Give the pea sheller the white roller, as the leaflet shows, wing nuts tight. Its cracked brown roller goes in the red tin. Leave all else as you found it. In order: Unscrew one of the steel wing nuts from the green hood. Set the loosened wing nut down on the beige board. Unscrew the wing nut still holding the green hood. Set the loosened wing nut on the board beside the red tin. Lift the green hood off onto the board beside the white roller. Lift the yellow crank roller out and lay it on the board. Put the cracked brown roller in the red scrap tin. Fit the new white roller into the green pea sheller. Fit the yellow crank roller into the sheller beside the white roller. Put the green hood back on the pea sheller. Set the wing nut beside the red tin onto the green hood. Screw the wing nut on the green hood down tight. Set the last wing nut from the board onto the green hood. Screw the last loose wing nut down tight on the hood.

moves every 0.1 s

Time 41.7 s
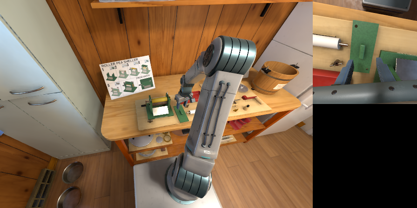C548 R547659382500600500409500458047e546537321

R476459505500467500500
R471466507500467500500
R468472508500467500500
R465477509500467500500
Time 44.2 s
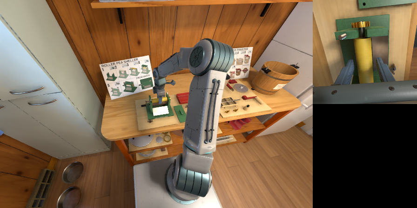C548 R507652393500600500520500402047e540541329

R500500500500500500460
hold
hold
hold
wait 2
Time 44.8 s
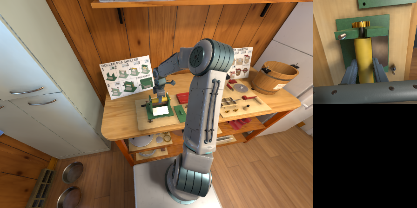C548 R507652393500600500520500402031e540541329

R500485500
R500468499
R501451497500500501500
R502448492499500502500
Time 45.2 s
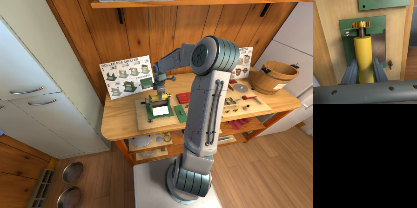C548 R507641392500600500520500402031e540538324

R505465478496500504500
R507490463493499506500e512488476
R508518457492499507500
R508536459493500507500
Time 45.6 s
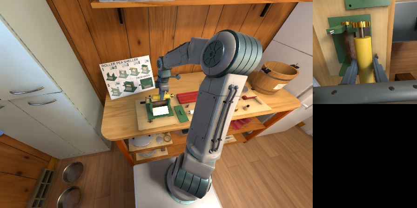C548 R510635380493599493521495402031e543532314

R507548464493500506500
R506550467494499505500
R506552472495499504500
R505552475496500504500
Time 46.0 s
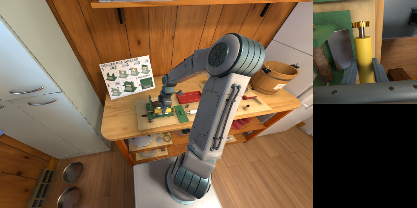C548 R512652368486598485522489403031e549536319

R503547482497500503500
R502540489
R501528495
R501517498500500500500
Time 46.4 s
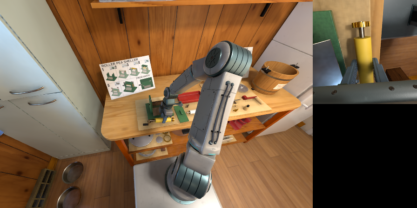C548 R513672361483597482522486404031e552544328

R501507500
hold
hold
R500500500
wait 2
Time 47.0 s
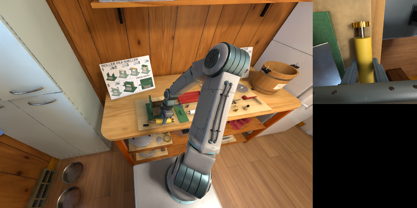C548 R513673361483597482522486404031e552544330

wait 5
R500500500500500500517
hold
hold
hold
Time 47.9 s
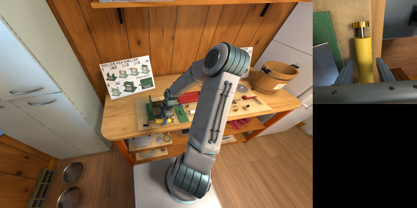C548 R513673361483597482522486404048e552544330

R500497500
R500486501
R499473504
R497464516503500498500
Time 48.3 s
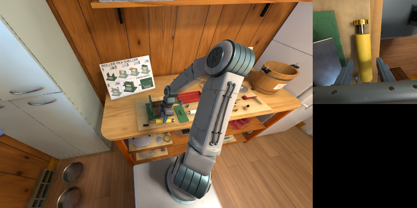C548 R513666362483597482522486404048e552542326

R494461529505501495500
R491461539506501493500
R491463542507501493500
R492466544507500493500
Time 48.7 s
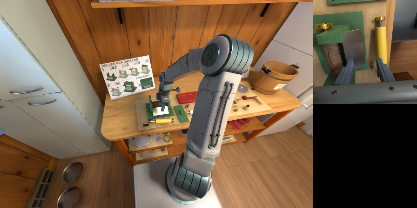C548 R510651378492599491520493402048e545537321

R492468544508500493500
R492473539507500494500
R494480530505501495500
R497489516
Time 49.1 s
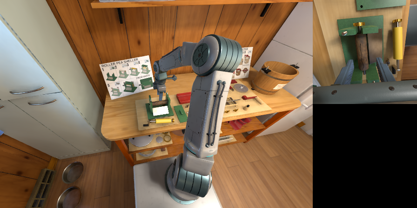C548 R508642391499600499520499402048e540537323

R499496506501500499500
hold
hold
R500503500
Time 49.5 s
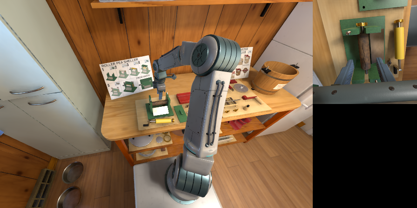C548 R507640392500600500520500402048e539537324

R500515500
R501529500
R501539501
R500538501
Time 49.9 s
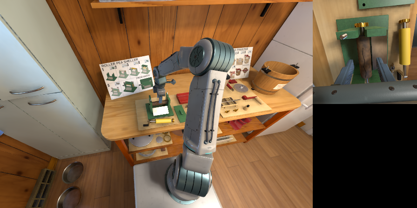C548 R507650393500600499520499402048e539541328

R500531500
R500521500
R500510500
hold
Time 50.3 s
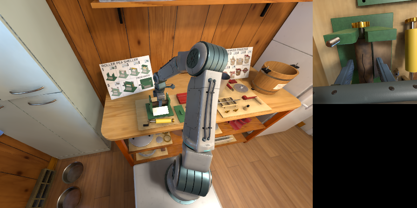C548 R507660393500600499520499402048e539545333

hold
R500500500501500500460
R500500500501500500460
R500500500500500500460
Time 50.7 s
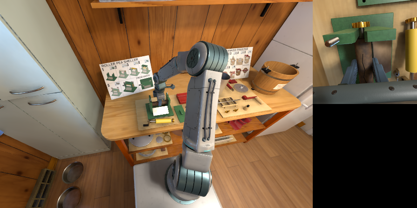C548 R507660393500600500520500402031e539544333

hold
hold
hold
R500484500
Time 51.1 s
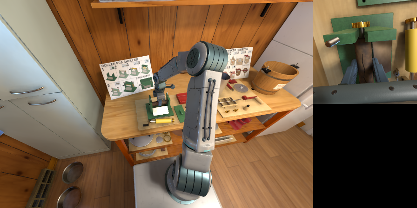C548 R507660393500600500520500402031e539544333

R500468500
R501451500
R503445500
R514447506
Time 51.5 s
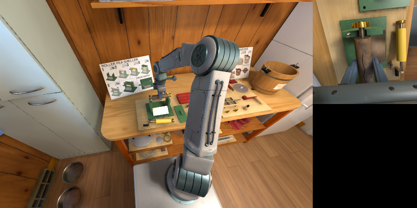C548 R508643393500600500520500402031e539538325

R528456513
R543472521
R551487525
R554499526
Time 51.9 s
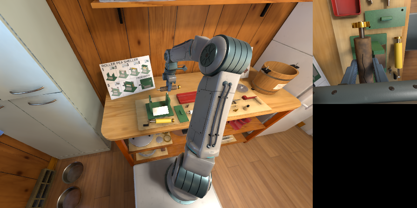C548 R525630401500600500520500402031e545537322

R554506526
R553511526
R552515526
R552519525
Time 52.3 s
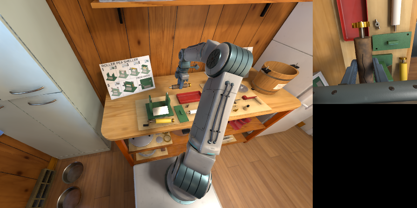C548 R547635411500600499520499402031e553544329

R550522524e525526519
R549526523e525529520
R546530523e523532520
R542536521
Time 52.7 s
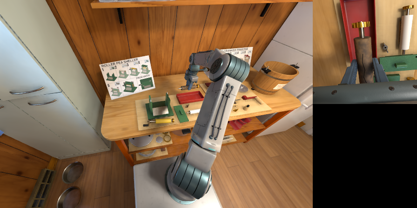C548 R566647420500600499520499402031e563556337

R537540518
R526541512501501500500
R515536507
R506522503
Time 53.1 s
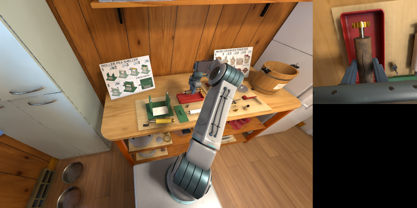C548 R576662425499600500519500402031e569568344

hold
hold
hold
hold
R500511498
